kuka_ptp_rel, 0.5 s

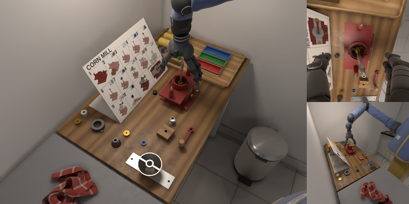R joints 123 34 -130 104 -69 23 -49, 759 -256 150, -6 -5 -100, -92 -38 8, 152, tips 0 -89 177, 15 88 178, -15 88 179. Torso joints 614. Base. Camera 221 301 873, 51 -39 -77, -60 -80 0

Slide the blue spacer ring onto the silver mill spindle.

PTP_REL {A1 5.71, A2 -0.56, A3 0.47, A4 -1.04, A5 -3.53, A6 5.74, A7 -2.58}
GRIP(115.5)
SET_thumb({thumb_x 0.0, thumb_y 11.7, thumb_z 0.8})
SET_index({index_x 0.0, index_y -16.6, index_z 0.2})
SET_middle({middle_x 0.0, middle_y -16.6, middle_z 0.8})
SET_torso({t1 0.9})
